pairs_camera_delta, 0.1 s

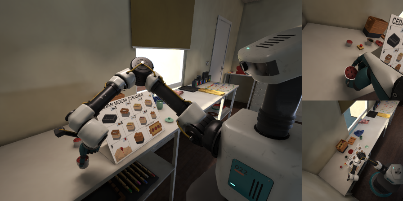R -286 246 574, -34 91 24, -24 -33 91, 26, tips 15 18 124, 16 74 125, 6 44 65, -9 41 58, -21 40 52. Base. Camera 1399, 1 -94 -34

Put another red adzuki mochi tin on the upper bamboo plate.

position x=-40 y=-41 z=+0 rotation rx=+0.2 ry=-8.6 rz=-2.7 grip=-15 thumb thumb_x=+1 thumb_y=+12 thumb_z=-2 index index_x=+1 index_y=-12 index_z=-2 middle middle_x=+0 middle_y=+1 middle_z=-2 ring ring_x=-1 ring_y=+1 ring_z=-1 little little_x=+0 little_y=+1 little_z=-1 | base forward=+0 left=+0 turn_left=+0.0
